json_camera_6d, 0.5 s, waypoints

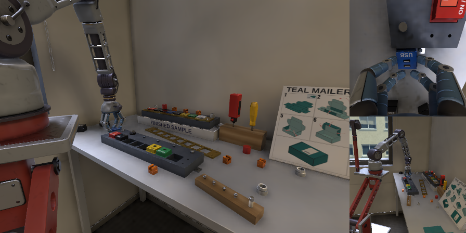R -329 63 907, 1 97 25, -58 21 -78, 38, tips 19 -28 146, 18 26 146, -18 13 145, -18 -13 145. Camera 324, -1 -97 -25
{"arm": {"position": [-0.329, 0.063, 0.907], "rotation": [0.811, 0.134, -0.569, -0.585, 0.208, -0.784], "gripper": 0.038, "thumb": [0.019, -0.028, 0.146], "index": [0.018, 0.026, 0.146], "middle": [-0.018, 0.013, 0.145], "ring": [-0.018, -0.013, 0.145]}}

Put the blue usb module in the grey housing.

{"arm": {"position": [-0.328, 0.034, 0.897], "rotation": [0.769, 0.148, -0.622, -0.639, 0.197, -0.744], "gripper": 0.018, "thumb": [0.019, 0.018, 0.118], "index": [0.018, -0.034, 0.100], "middle": [-0.018, -0.037, 0.102], "ring": [-0.018, 0.037, 0.102]}}
